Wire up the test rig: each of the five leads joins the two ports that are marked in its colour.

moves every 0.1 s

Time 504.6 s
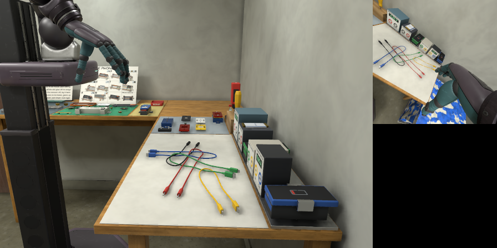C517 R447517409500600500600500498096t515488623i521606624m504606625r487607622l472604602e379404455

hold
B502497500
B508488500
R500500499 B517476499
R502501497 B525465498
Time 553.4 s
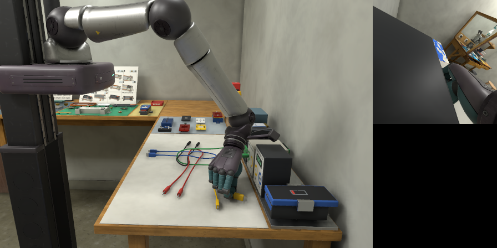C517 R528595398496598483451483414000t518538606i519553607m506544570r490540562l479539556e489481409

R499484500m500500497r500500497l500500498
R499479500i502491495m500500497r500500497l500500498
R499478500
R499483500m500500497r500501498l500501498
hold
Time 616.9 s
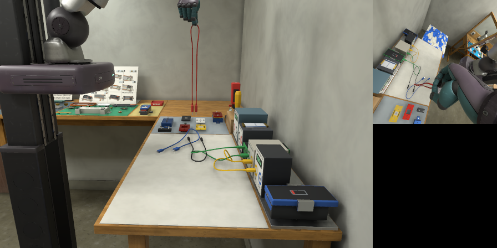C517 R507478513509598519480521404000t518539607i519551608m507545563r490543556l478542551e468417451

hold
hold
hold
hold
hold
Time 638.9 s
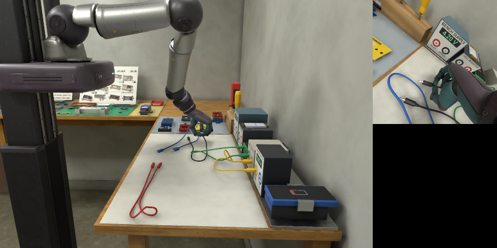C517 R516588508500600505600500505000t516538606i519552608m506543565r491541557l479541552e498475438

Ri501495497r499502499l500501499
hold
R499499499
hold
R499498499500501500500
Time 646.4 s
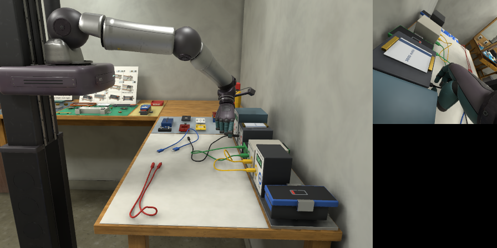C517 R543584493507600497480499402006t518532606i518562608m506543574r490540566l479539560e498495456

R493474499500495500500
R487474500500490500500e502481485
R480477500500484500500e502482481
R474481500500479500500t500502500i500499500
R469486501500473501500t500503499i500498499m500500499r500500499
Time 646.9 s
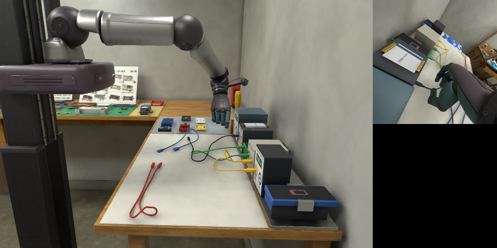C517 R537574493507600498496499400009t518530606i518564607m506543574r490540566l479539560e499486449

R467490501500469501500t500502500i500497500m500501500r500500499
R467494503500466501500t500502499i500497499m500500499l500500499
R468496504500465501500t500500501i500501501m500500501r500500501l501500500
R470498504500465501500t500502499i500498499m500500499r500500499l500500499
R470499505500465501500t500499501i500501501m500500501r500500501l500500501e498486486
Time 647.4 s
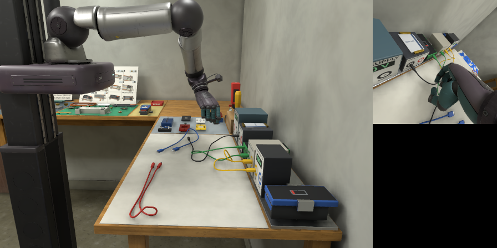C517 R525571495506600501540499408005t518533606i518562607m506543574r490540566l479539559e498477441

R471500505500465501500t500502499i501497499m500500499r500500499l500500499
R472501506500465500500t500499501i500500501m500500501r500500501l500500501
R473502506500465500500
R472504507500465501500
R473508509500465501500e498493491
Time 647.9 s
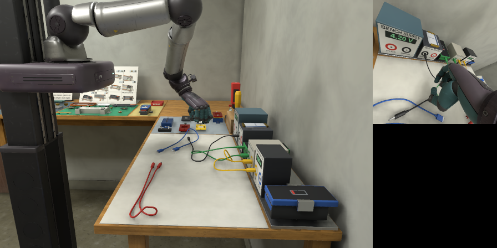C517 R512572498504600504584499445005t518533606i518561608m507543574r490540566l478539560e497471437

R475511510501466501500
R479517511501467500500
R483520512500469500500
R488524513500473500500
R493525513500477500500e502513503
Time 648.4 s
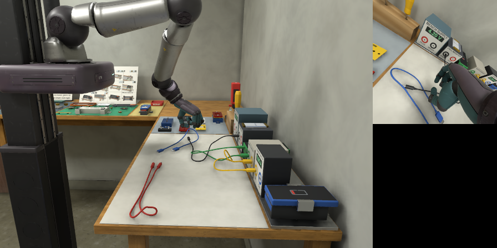C517 R504579503501600505600500491005t518532606i518561608m507543574r490540566l478539560e497471437

R496524512500482501500e502516502
R498522510500486500500e502516504
R498519508
R498517507501496500500
R499511505
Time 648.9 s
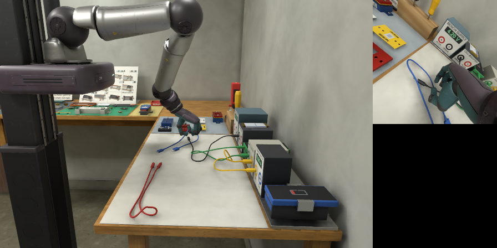C517 R503589508499600505599500510005t518532606i518561608m507543574r490540566l478539560e498478439

hold
hold
R499499499
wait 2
R499502501
R498505503500500499500
R498508504
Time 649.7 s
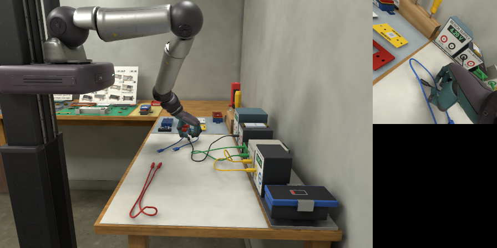C517 R503591509499600505599500511005t518532606i518561608m507543574r490540566l478539560e499480440

R498510503
R499509501
R500507500
R499504500
R499503500
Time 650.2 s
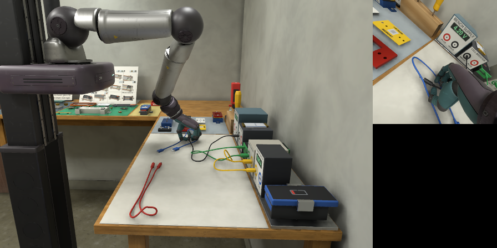C517 R503595510500600505599500511005t518532606i518561608m507543574r490540566l478539560e499483442

hold
hold
hold
Rt499505500i500495500
hold
Rt500504500i501495500
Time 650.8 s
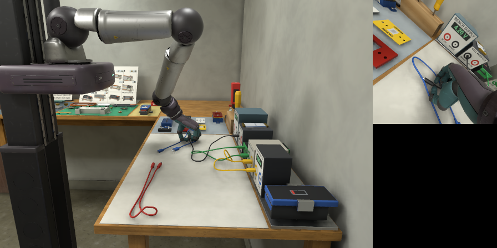C517 R503596510500600505599499511000t517536606i518559609m507543574r490540566l478539560e499483443

Ri501494499
Ri501494499
Rt500496500i501494499
Rt500500499i500498499
Rt501505497i501495497m500500498r500500498l501500498
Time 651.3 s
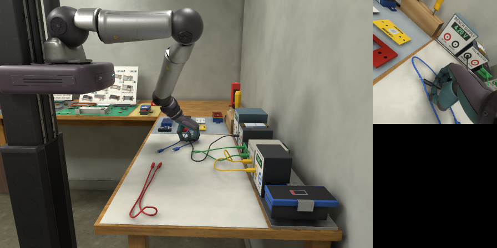C517 R503596510500600505599500511000t518535607i519553608m507543574r490540566l478539560e499483443

Rt501510495i501493495m500500497r500500497
Rt501510495i502492495m500500497r500500497l501501497
R499498499m500500497r500500497
R499495499m500500497r500500497l501500497
R499491499m500500497r500500497l500500498
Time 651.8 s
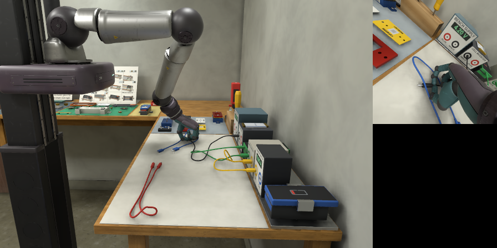C517 R503595510500600505599500511000t518538605i525551607m507544570r490540562l479540556e499483442

R499486499i496494497m500500497r500500497l500500498
R499482499m500500497r500500497l500500498e499487495
R499478499t501509496i497493496m500500497l500501498e499483493
R500481499e499485494
R499488499i499491495m500501497r500501498l500501498e499491498
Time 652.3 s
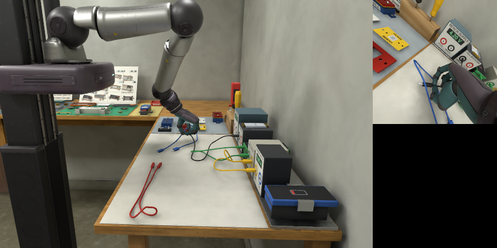C517 R503588510500600505599500511000t517538606i522552608m507544565r490540558l479540553e498477441

Re500495499
R499498500
Rt502507497i499493496r499502499l500501499
Rt502504498i499496497m500500502r499502501l500500501
Rm500500503r500501502l501500502
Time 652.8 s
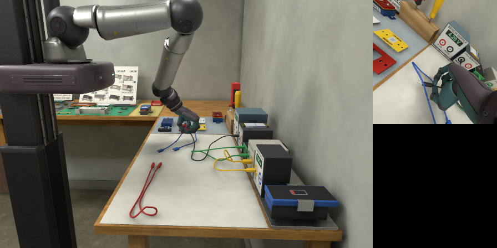C517 R503587510500600505599500511000t516538606i521552608m507545563r490542557l478541551e498476441

Rm500499504r500500503l501499503
hold
hold
Rm500500502r500499501l500500501
R500499495500502501500
R501499488500506501500
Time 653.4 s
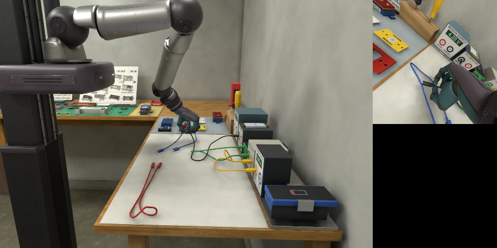C517 R503587510500600505599500510000t516538606i520552608m507544568r490541560l478540555e498476441

R503498481501512502500
R505497476501518503500e498502483
R510494477501525503500e498504485
R514490483502529504500
R517487490502533504500
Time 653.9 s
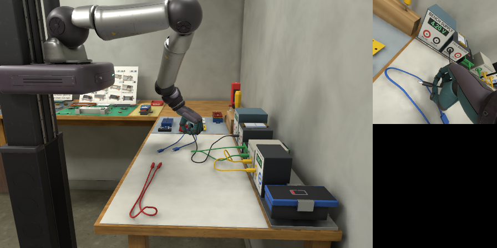C517 R506585502497600507598504482000t516538606i520552608m507544569r490541560l478541555e498477435

R518485496503535505500
R518485500503536505500e501506503
R518486504504536505500e501510505
R517488507504536504500e502513507
R516490509504536503500
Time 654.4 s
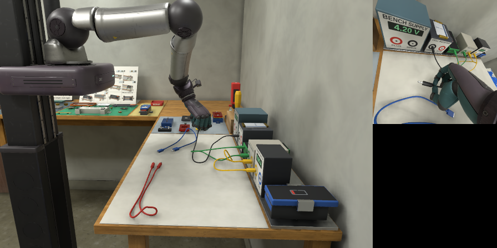C517 R514580502496599515574513435000t516538606i520552608m507544569r490541560l478541555e498479436

R516491511504535503500
R515494513505535503500
R516495515505535502500
R516497516505536502500
R517500516505535501500
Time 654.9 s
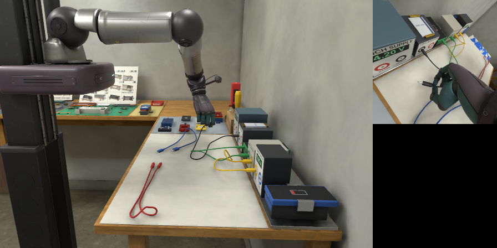C517 R522577509502597522530521407000t516538606i520552608m507544569r490541560l478541555e499485443

R518505514506534501500
R518510510506532500500e499521513
R517514505505528500500e499523512
R517515502504524499500e498521509
R516515500503519499500
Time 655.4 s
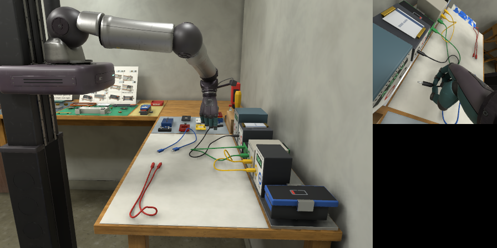C517 R530581513513596526485528405000t516538606i520552608m507544569r490541560l478541555e499494449

R517511499503513499500
R517506498
R514502498501503500500
hold
hold
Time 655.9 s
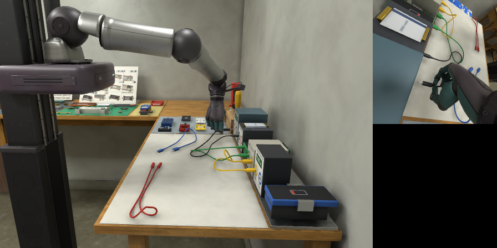C517 R537585513516595527474530408000t516538606i520552608m507544569r490541560l478541555e498497452

hold
hold
R503499500500501504500
R506498500500502508500
R507498500500502508500
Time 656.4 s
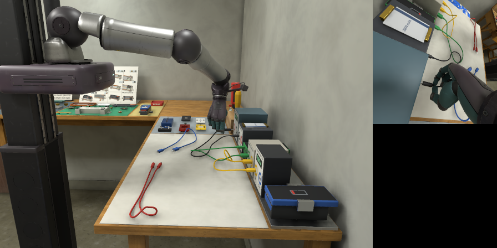C517 R538584513511596526471528409000t516538606i520552608m507544569r490541560l478541555e498497453

R506498499
R505499499
R504499498
R504499498
R504498498
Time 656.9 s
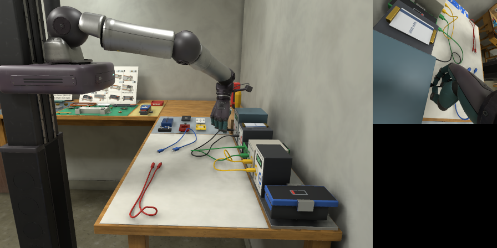C517 R541584513509596526470528409000t516538606i520552608m507544569r490541560l478541555e498498456

hold
hold
hold
R502499499t502506497i500494496m500500499
R504499499
R506499499t502507497i501493496m500500498r500501499l500500499
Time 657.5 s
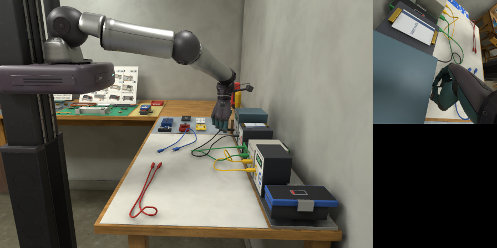C517 R542584513509596526470528409000t516538606i519552608m507544568r490541560l478541555e498498456

R507499499
R507498498t503509496i502491495m500501498r500501498l500500498
R507498498
R508498498t503509495i502490494m500501498r500501498l501501498
R509499498
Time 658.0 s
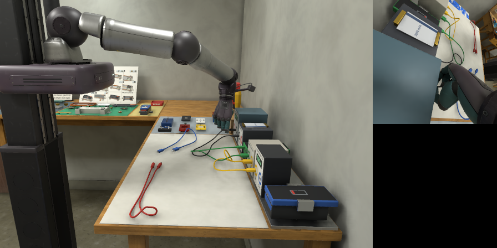C517 R544584513509596526470528409000t515538606i519553608m507545565r490542558l478541552e497498458

R507499498t503510495m500500498r500501498l500501499
hold
hold
Rt505508496i502491495m500500499
Rt505504498i502494497m500500501r500499500
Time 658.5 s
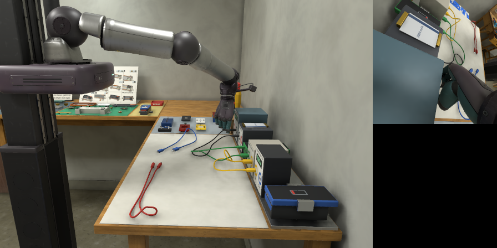C517 R545584513508596526470528409000t513539606i519553608m507545563r490543556l478542551e497498459

Ri501494497m500499502r500499502l501499502
R502499498m500499504r500499503
R499499498
R497500499i501494496l500500502
Rt503501499i500500498m500500502r500498503l501499502
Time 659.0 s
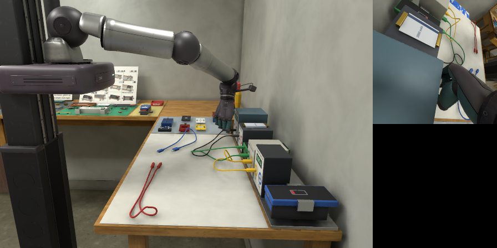C517 R545584513509596526470528409000t515538607i519553608m507544567r490542560l479541554e497498458

Rt502496500i499506499r500499505l501498503
Rt502495500i499508499m500498505r499500504l500499503
Rt502495500i499508500r499501503
Rt502496500i500504500r500500502l500500502
Rt501499500i500501500m499501502l500500502
Rm499502502
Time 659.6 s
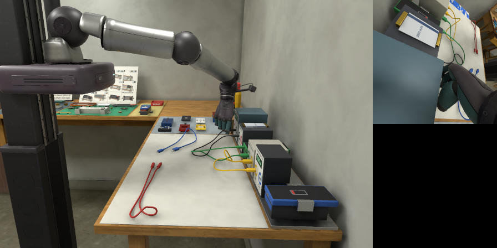C517 R545584513509596526470528409005t518532606i518562607m507542573r490541565l479539559e497498458

Rr500499501
Rm500501501
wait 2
R498490496t499497500i499503500
R496481494
R492474493500504500500
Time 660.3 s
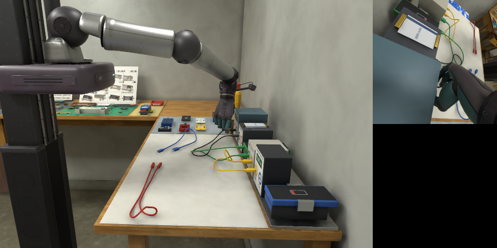C517 R544582512509596526470528409008t517530606i518564608m506544574r490540566l478539559e498497456

R487473494499509501500t500499500
R480476496498516501500
R474479498497521501500t500502500i500499500
R468485497496526502500t500503499i500497499m500500499r500500499
R466489495496529502500t500502500i500497500m501500500r500501500
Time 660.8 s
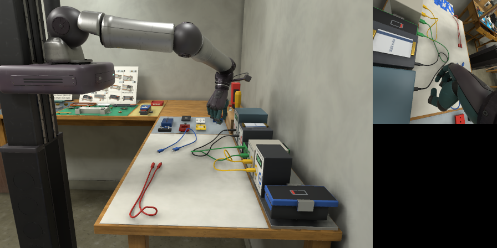C517 R536572511513597521449524418007t517531606i518564607m506544574r490540566l478539559e499492451

R466493492496532503500t500502499i500497499m500500499r500500499
R467495490496533503500t500500501i500499501m500500501r500500501e499511483
R469497489496534504500t500502499i500497499m499500500r500500499e498511480
R470499489497534504500t500499500i500500501m500500501r500500501e498512479
R471500489497534504500e496510474
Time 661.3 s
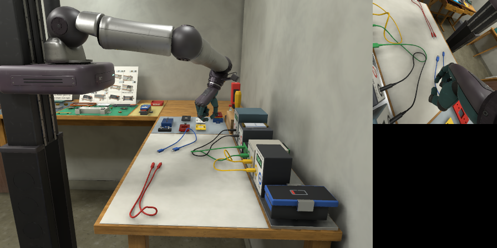C517 R522571507516598507415517451004t517533605i518561607m506543574r490540566l478539559e498495443

R472500489497534504500t500499501e495512473
R472501488498535505500
R473502487499535505500
R473503486499534505500
R473505486499534505500
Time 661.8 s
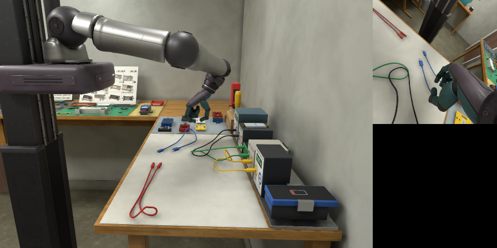C517 R510572501511599497401511500005t517532606i518562608m506543574r490540567l478539559e495500429

R473507486500533506500
R474511486500533505500r500500499
R476515485501531505500e477522459
R478520486501529504500
R482523487502525504500
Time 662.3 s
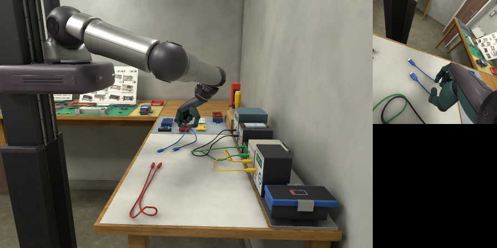C517 R499577495501600494411503546005t517532606i518562608m506543574r490540566l478539559e487508412

R486524489502521503500
R490524490501517502500
R492523491501513502500
R493520492
R494517493e494505494
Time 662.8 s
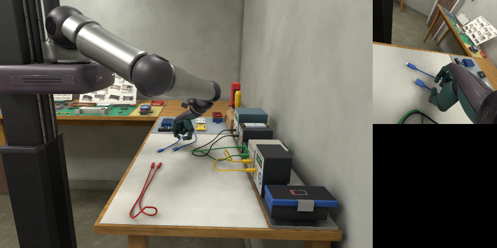C517 R495588491496600496425499566005t517532606i518562608m506543574r490540566l478539559e479515403

R496511496e499500498
hold
hold
hold
R498503498500501499500
R497507497
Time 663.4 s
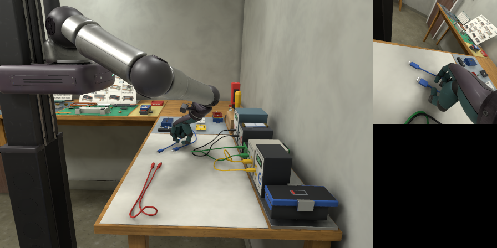C517 R494591490496600496426499567005t517532606i518562608m506543574r490540566l478539559e478515402

R496510496
R497511497500500499500e502496500
R498509498e505493502
R499507499e506491503
R499505499
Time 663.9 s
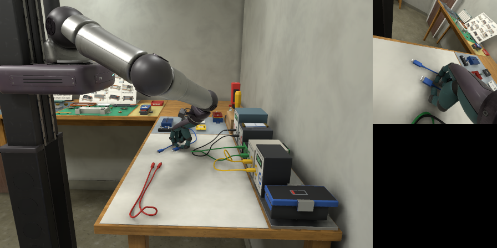C517 R493595489497600496426500567005t517532606i518562608m506543574r490540566l478539559e479514402

hold
R499501500
hold
Rt500505500i500495500
hold
Ri500495500
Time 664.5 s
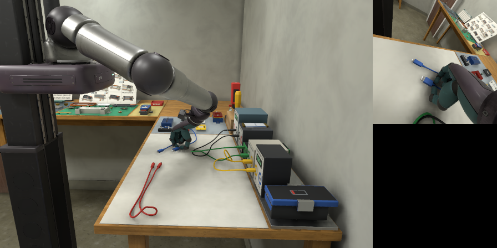C517 R493596489497600496426500567002t517534607i518560608m506543574r490540566l478539559e479514402

Ri501495500
Rt500501500i501495500
Rt500496500i501495500
Rt500499499i500498499m500500499
Rt501505497i501494496m500500497r500500498l501500498
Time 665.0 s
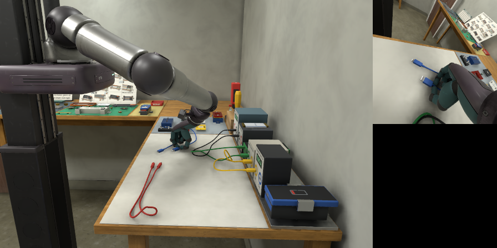C517 R493596489497600496426500567000t517535607i519553608m506543574r490540566l478539559e479514402

Rt501510495i501492494r500500497
Rm500500497r500500497l501500497
R499498500t501505498i501496498m500500497r500500497
R499496500t500503499i500498499m500500497r500500497l500500498
R499492499m500500497r500501498l500501498
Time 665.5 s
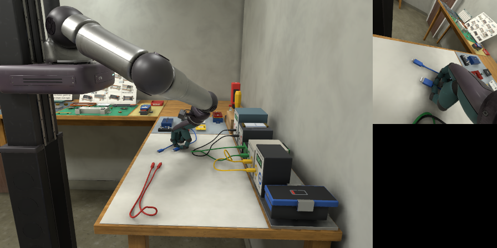C517 R493596489497600496426500567000t517537606i519552607m507544569r490540561l479539556e479514402

R499487499i501497499l500501499
R499482499
R499478500
R499481500
R499488500t501505498i500495497m500500501
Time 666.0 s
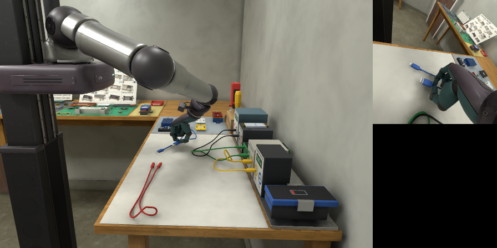C517 R493589489497600496426500567000t517537606i520553608m507544567r490541560l479540555e480510400

Rt501506498m500501500
R499498500i501494497r499501499l500500499
Rt501507497i501494496m500500498
Ri501493496m500500498r500501498l500500498
R499498498t502508496i502492495r500501498
